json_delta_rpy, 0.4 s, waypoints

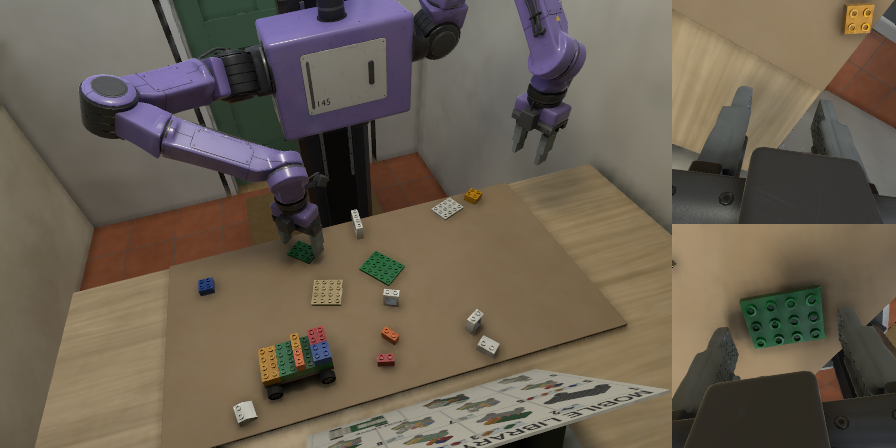R 354 -198 44, 0 0 -100, -74 -68 0, 80. L 396 328 177, 0 0 -100, -95 -30 0, 48. Base. Camera 1011 -232 754, -69 13 -71, 28 96 -10

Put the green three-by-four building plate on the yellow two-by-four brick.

{"right": {"position": {"x": 0.3, "y": -0.5, "z": -6.1}, "rotation": {"roll": -0.1, "pitch": 0.0, "yaw": -0.4}}, "left": {"position": {"x": 0.1, "y": 0.1, "z": -0.1}}}
